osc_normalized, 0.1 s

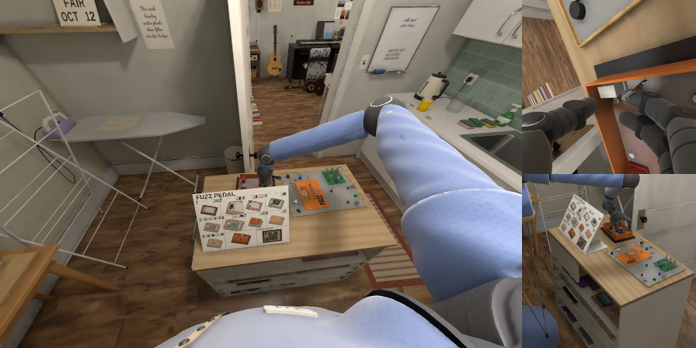R 854 -142 65, 57 -13 -81, -71 42 -57, 28, tips 0 -26 177, 15 25 178, -15 24 178. Base. Camera 138 -16 869, 68 -9 -73, -13 -99 0

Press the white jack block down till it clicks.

[-0.001, 0.000, 0.079, 0.012, 0.034, -0.006, 0.63, 0.000, 0.000, 0.000, 0.000, 0.000, 0.000, 0.000, 0.000, 0.000, 0.000, 0.000, 0.000]
